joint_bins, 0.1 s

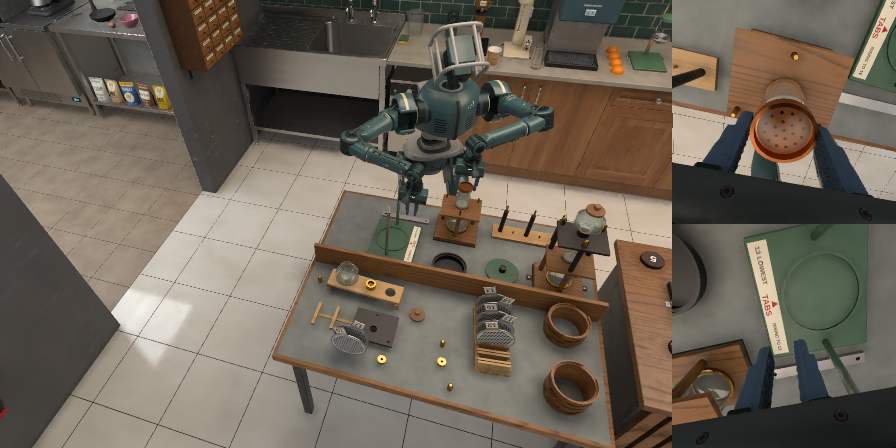R joints 97 59 -99 108 92 -85 76, 441 -275 197, 1 0 -100, -46 -89 0, 21. L joints 107 8 -98 91 -73 84 -126, 413 -41 269, 0 0 -100, -45 -89 0, 59. Torso joints 396. Base. Camera 1648 -740 1480, -68 8 -73, 17 98 -5

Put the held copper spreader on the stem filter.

128 128 128 128 128 128 128 49 127 128 127 128 127 127 128 115 128 128 128 128
